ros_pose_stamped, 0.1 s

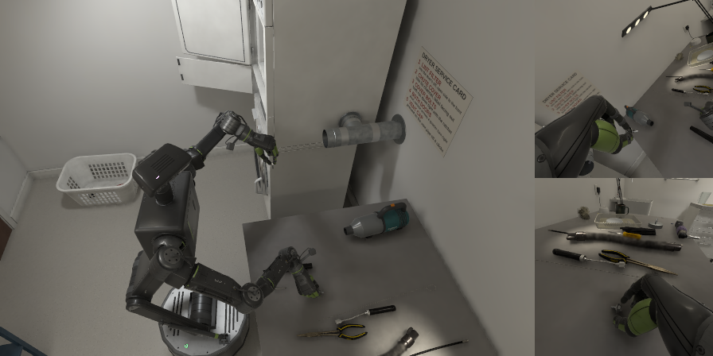R 600 -153 25, 53 6 -85, 11 -99 0, 14, tips 15 26 125, 15 67 126, 6 44 74, -10 40 66, -21 39 59. L 420 177 509, 30 -9 -95, -92 25 -32, 0, tips 15 -36 125, 16 -56 126, 6 -44 68, -10 -42 60, -21 -40 54. Base. Camera 373 -818 1492, 2 68 -73, 100 -5 -2
right_pose: {position: {x: 0.5996, y: -0.1535, z: 0.0251}, orientation: {x: -0.959, y: -0.055, z: -0.278, w: 0.013}}
right_gripper: {position: 0.0138}
right_thumb: {thumb_x: 0.0151, thumb_y: 0.0264, thumb_z: 0.1248}
right_index: {index_x: 0.0149, index_y: 0.0668, index_z: 0.1257}
right_middle: {middle_x: 0.0063, middle_y: 0.0436, middle_z: 0.0739}
right_ring: {ring_x: -0.0098, ring_y: 0.0401, ring_z: 0.0658}
right_little: {little_x: -0.0213, little_y: 0.0393, little_z: 0.0593}
left_pose: {position: {x: 0.4197, y: 0.1773, z: 0.5089}, orientation: {x: -0.599, y: 0.785, z: -0.128, w: 0.096}}
left_gripper: {position: 0.0000}
left_thumb: {thumb_x: 0.0153, thumb_y: -0.0356, thumb_z: 0.1246}
left_index: {index_x: 0.0161, index_y: -0.0564, index_z: 0.1258}
left_middle: {middle_x: 0.0062, middle_y: -0.0442, middle_z: 0.0681}
left_ring: {ring_x: -0.0096, ring_y: -0.0416, ring_z: 0.0598}
left_little: {little_x: -0.0210, little_y: -0.0401, little_z: 0.0542}
base: {forward: 0.0000, left: 0.0000, turn_left: 0.000}

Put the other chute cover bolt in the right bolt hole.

right_pose: {position: {x: 0.5992, y: -0.1530, z: 0.0209}, orientation: {x: -0.959, y: -0.055, z: -0.278, w: 0.013}}
right_gripper: {position: 0.0134}
right_thumb: {thumb_x: 0.0152, thumb_y: 0.0264, thumb_z: 0.1249}
right_index: {index_x: 0.0148, index_y: 0.0672, index_z: 0.1249}
right_middle: {middle_x: 0.0063, middle_y: 0.0431, middle_z: 0.0738}
right_ring: {ring_x: -0.0098, ring_y: 0.0401, ring_z: 0.0659}
right_little: {little_x: -0.0211, little_y: 0.0393, little_z: 0.0593}
left_pose: {position: {x: 0.4198, y: 0.1774, z: 0.5088}, orientation: {x: -0.599, y: 0.785, z: -0.128, w: 0.096}}
left_thumb: {thumb_x: 0.0162, thumb_y: -0.0415, thumb_z: 0.1229}
left_index: {index_x: 0.0163, index_y: -0.0509, index_z: 0.1242}
left_middle: {middle_x: 0.0061, middle_y: -0.0441, middle_z: 0.0674}
left_ring: {ring_x: -0.0097, ring_y: -0.0416, ring_z: 0.0599}
left_little: {little_x: -0.0207, little_y: -0.0401, little_z: 0.0542}
